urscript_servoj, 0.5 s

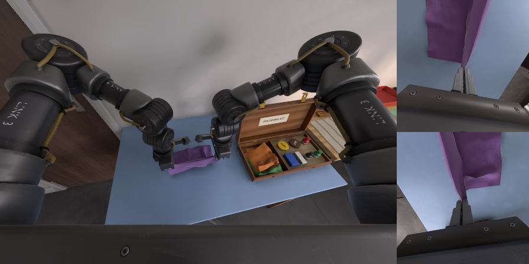R joints 101 9 -117 118 -62 -1 94, 413 -87 108, 0 0 -100, 98 20 0, 3. L joints 101 13 -118 129 -64 -7 124, 371 121 108, 0 0 -100, -98 -21 0, 2. Torso joints 738. Base. Head 0 52. Camera 126 0 647, 62 0 -78, 0 -100 0
servoj([1.7667, 0.1565, -2.0485, 2.0530, -1.0859, -0.0248, 1.6367]) # right
rq_move(249) # right
servoj([1.7586, 0.2263, -2.0517, 2.2572, -1.1115, -0.1272, 2.1637]) # left
rq_move(249) # left
set_torso([0.738])
set_base([0.000, 0.000, 0.0000])
set_head([-0.0015, 0.9013])

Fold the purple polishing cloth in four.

servoj([1.7472, 0.1546, -2.0562, 2.0760, -1.0853, -0.0570, 1.6560]) # right
rq_move(251) # right
servoj([1.7356, 0.2098, -2.0595, 2.2717, -1.1130, -0.1596, 2.1929]) # left
rq_move(252) # left
set_base([0.000, 0.000, -0.0002])
set_head([-0.0001, 0.9010])
